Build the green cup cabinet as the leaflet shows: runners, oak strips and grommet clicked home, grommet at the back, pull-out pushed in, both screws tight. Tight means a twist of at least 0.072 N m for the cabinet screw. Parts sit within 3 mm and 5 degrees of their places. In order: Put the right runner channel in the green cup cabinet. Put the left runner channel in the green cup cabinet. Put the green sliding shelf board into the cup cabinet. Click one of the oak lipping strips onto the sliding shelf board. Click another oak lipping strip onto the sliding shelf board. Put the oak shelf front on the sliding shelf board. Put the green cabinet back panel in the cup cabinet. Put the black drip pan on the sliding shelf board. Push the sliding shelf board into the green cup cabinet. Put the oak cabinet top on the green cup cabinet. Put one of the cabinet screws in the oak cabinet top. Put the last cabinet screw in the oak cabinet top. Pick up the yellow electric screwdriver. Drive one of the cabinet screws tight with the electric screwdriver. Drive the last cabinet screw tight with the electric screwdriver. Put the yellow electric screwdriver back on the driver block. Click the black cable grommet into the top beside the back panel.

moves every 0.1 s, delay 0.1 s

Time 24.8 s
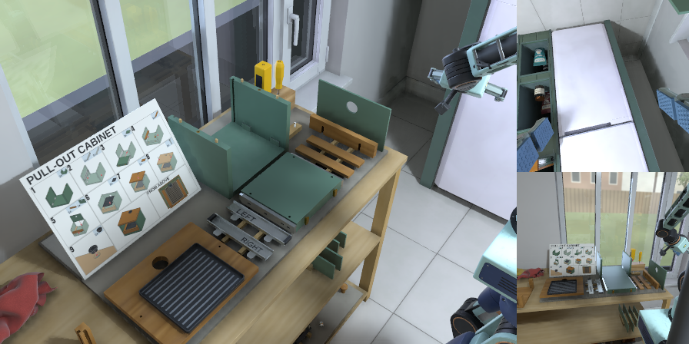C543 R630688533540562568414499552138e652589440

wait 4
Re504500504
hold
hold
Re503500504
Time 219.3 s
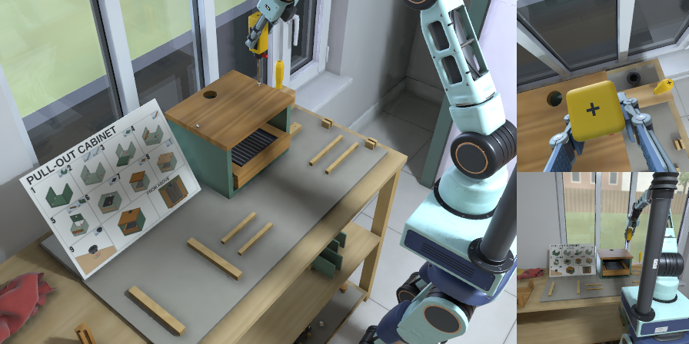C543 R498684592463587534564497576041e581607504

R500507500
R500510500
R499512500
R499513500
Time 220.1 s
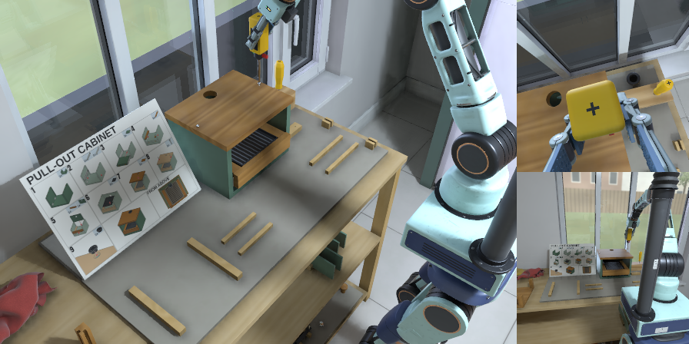C543 R498684592463586535564497576041e581607504

hold
hold
R500514500
hold
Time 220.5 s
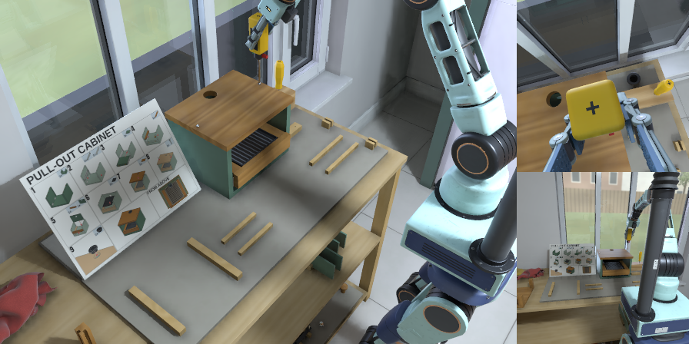C543 R498684592462586535564497576041e581607505

hold
hold
hold
hold
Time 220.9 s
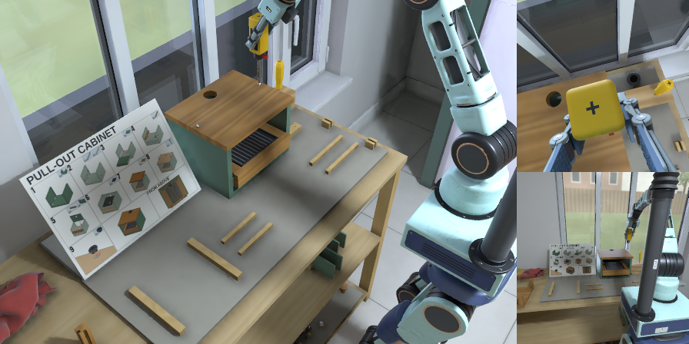C543 R498684592462586535564497576041e581607505

hold
hold
hold
hold
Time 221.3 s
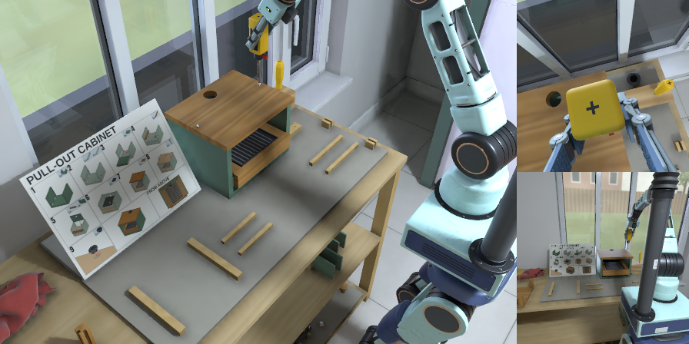C543 R498684592462586535564497576041e581607505

hold
hold
hold
hold
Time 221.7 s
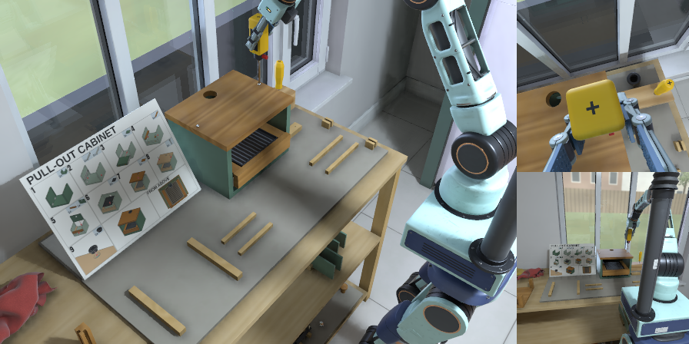C543 R498685592462586535564497576041e581607505

hold
hold
hold
hold
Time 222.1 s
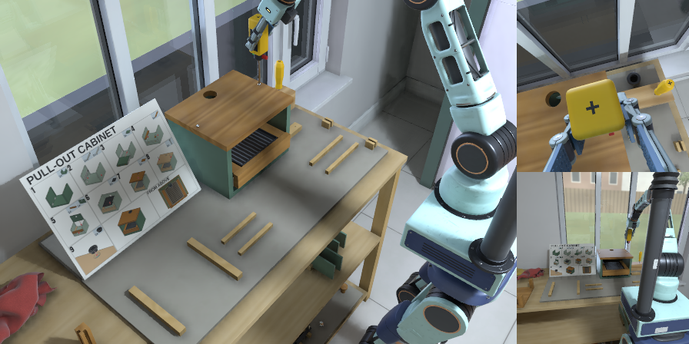C543 R497685592462586534564497577041e581607505

hold
hold
hold
hold
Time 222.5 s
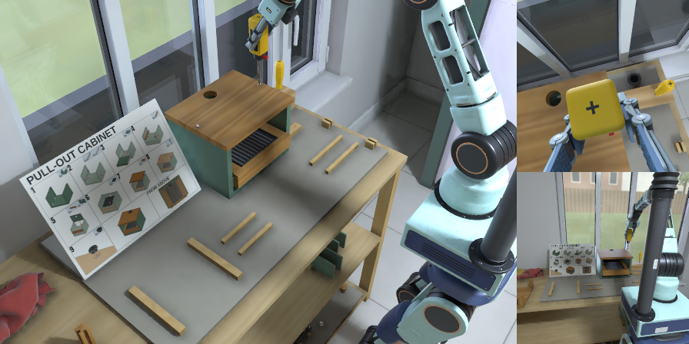C543 R498685592462586534563498577041e582607505

hold
R500510499499502499500
hold
hold
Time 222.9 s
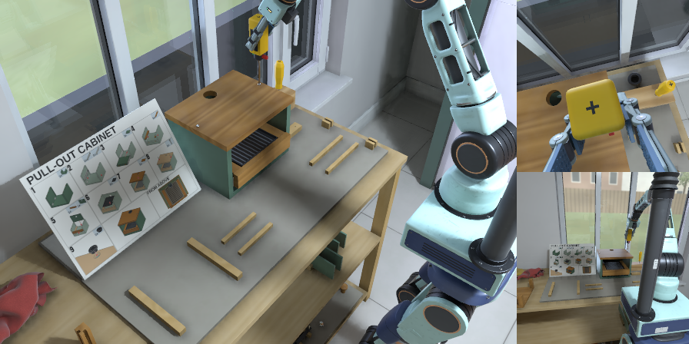C543 R498685592462586534563498578041e582607505

hold
hold
hold
hold
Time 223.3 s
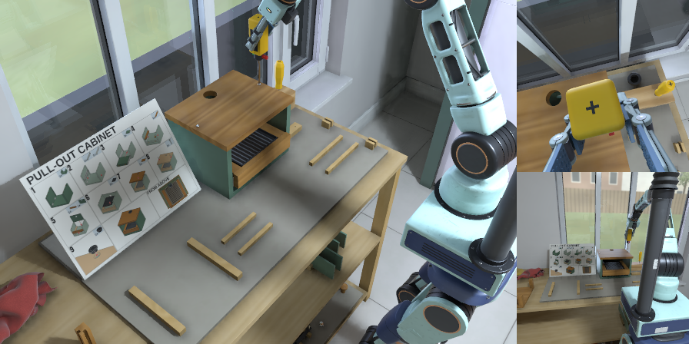C543 R498685592462586534563497578041e582607505

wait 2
R500509500498500499500
R500507500498499499500
R500504500499498500500
R500500499499497500500
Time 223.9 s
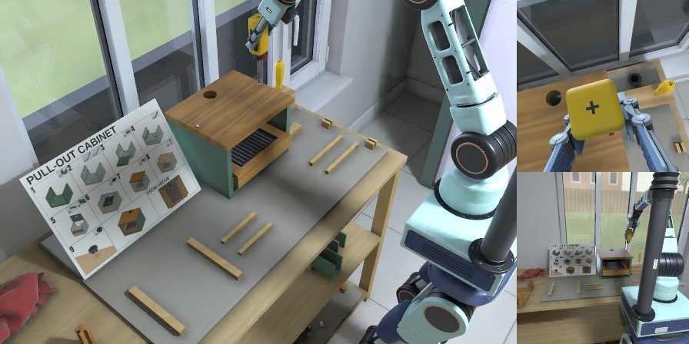C543 R497685592462586533563498578041e582607505

R500494499499497500500
R500487500
R501482505
R501484514500501500500
